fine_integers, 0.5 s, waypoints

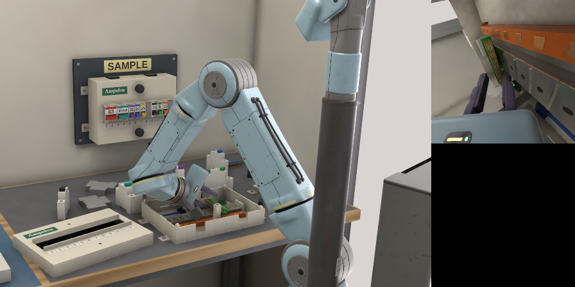R 459 -109 27, -23 -83 -50, 14 48 -86, 26. Base. Camera -511 980 621, 63 -72 -28, -75 -66 4
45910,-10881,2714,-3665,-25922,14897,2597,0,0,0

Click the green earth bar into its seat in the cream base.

45894,-11164,3314,-3744,-25767,14986,0,0,6,2
